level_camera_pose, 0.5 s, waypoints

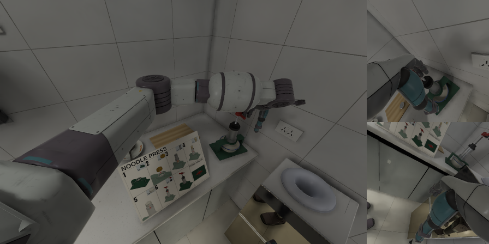R 352 729 25, 0 100 -1, -29 1 96, 119, tips 21 -14 152, 30 130 154, 6 130 154. L 364 434 551, 0 100 1, 1 1 -100, 97, tips 21 0 153, 30 -116 154, 6 -118 155. Base. Head 18 38. Camera 754, 0 62 78, 100 0 0
R588682256500600499471501596119t500500500i500500500m500500500 L591609388500600501501501400097t500500500i500500500m500500500 B500500500 E500500

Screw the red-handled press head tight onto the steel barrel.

L574609389500600501511501401096m500503499
